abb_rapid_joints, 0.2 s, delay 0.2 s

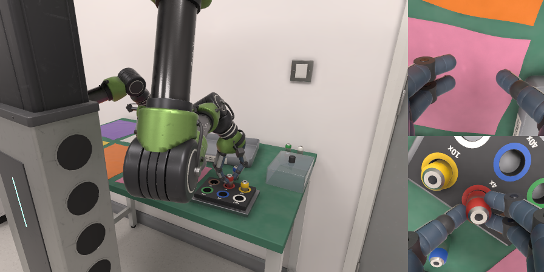R joints -21 -30 128 -34 -76 -120, 315 -195 61, 0 0 -100, -80 60 0, 14, tips 0 -16 145, 12 16 147, -12 15 146. L joints -23 -30 136 -21 -72 -147, 320 159 111, 0 0 -100, 98 17 0, 39, tips 0 29 145, 12 -27 146, -12 -28 146. Torso joints 678. Base. Camera -339 -539 469, 78 53 -35, 56 -83 0
T_ROB_R: MoveAbsJ [-21.1,-29.9,127.6,-34.2,-76.2,-120.3], vmax, fine, tool0;
T_ROB_R: g_MoveTo 14.2;
T_ROB_R: Set_thumb [0.0,-15.8,145.1];
T_ROB_R: Set_index [11.5,16.4,146.8];
T_ROB_R: Set_middle [-11.5,14.6,146.2];
T_ROB_L: MoveAbsJ [-23.1,-29.9,136.1,-21.4,-72.3,-146.5], vmax, fine, tool0;
T_ROB_L: g_MoveTo 39.1;
T_ROB_L: Set_thumb [0.0,28.6,145.1];
T_ROB_L: Set_index [11.5,-27.5,146.4];
T_ROB_L: Set_middle [-11.5,-27.7,146.5];
Set_torso [677.6];
Set_base [0.0,0.0,0.0];

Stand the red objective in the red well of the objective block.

T_ROB_R: MoveAbsJ [-21.1,-29.9,126.0,-34.4,-74.8,-119.5], vmax, fine, tool0;
T_ROB_R: g_MoveTo 0.3;
T_ROB_R: Set_thumb [0.0,-4.4,140.9];
T_ROB_R: Set_index [11.5,3.5,141.9];
T_ROB_R: Set_middle [-11.5,6.4,143.2];
T_ROB_L: g_MoveTo 39.8;
T_ROB_L: Set_thumb [0.0,29.1,145.1];
T_ROB_L: Set_index [11.5,-27.6,146.3];
T_ROB_L: Set_middle [-11.5,-28.1,146.4];
